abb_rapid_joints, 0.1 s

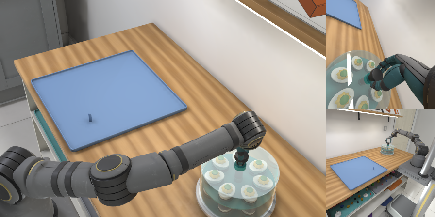R joints 55 74 85 53 -49 69 -46, 610 -153 169, 0 -1 -100, 76 65 -1, 34, tips 12 15 105, 21 62 105, 5 61 105. Torso joints 586. Base. Camera 12 -769 1021, 38 67 -64, 87 -50 0
MoveAbsJ [55.1,73.8,85.1,53.0,-48.8,69.2,-46.1], vmax, fine, tool0;
g_MoveTo 33.6;
Set_thumb [12.2,15.1,104.6];
Set_index [20.6,61.6,105.2];
Set_middle [5.1,61.0,105.1];
Set_torso [585.9];
Set_base [0.0,0.0,0.0];

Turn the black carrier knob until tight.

MoveAbsJ [62.9,62.1,76.4,74.2,-55.8,49.2,-5.9], vmax, fine, tool0;
g_MoveTo 17.4;
Set_thumb [13.2,24.6,103.1];
Set_index [19.5,59.2,105.1];
Set_middle [5.1,58.7,105.0];
